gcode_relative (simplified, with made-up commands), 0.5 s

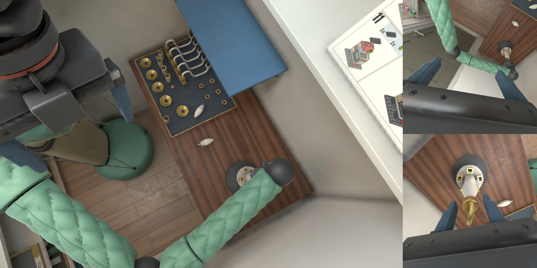R 859 -379 324, 0 0 -100, -100 0 0, 52. L 464 -316 933, -6 -28 -96, 83 51 -20, 110. Base. Camera 601 -400 1215, 5 24 -97, 99 -11 2

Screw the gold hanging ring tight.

T1 G91 G1 X-0.2 Y-0.1 Z0.2 A0.0 B-0.2 C-0.1 S16.8
